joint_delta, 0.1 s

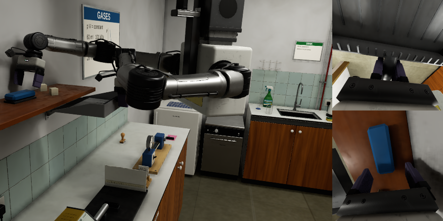R joints 97 25 -88 52 100 -79 -25, 729 -200 612, 21 27 -94, 78 -62 0, 80. L joints 89 20 -80 119 94 -99 67, 378 10 569, -1 -1 -100, -54 -84 1, 22. Torso joints 732. Base. Camera 657 1119 846, -37 -89 -25, -93 36 6

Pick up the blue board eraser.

R499500500504500501501500 L500501501502498501501494 B500500500
